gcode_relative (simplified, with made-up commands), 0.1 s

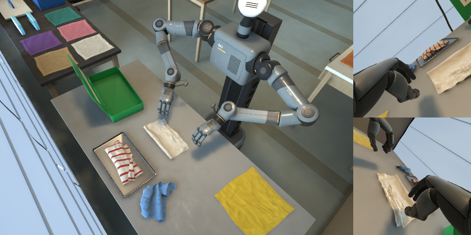R 532 -50 99, 29 17 -94, 77 55 33, 26, tips 17 25 124, 25 68 125, 6 68 125, -14 68 121. L 526 209 116, 38 -2 -93, -93 2 -38, 26, tips 17 -26 124, 25 -69 124, 6 -68 124, -14 -68 121. Base. Camera 1023 589 1106, -40 -45 -80, -77 64 3

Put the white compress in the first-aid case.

T1 G91 G1 X3.6 Y3.2 Z1.9 A-1.6 B1.1 C3.7 S26.4
T2 G91 G1 X6.5 Y8.7 Z4.2 A0.0 B1.4 C0.2 S26.6
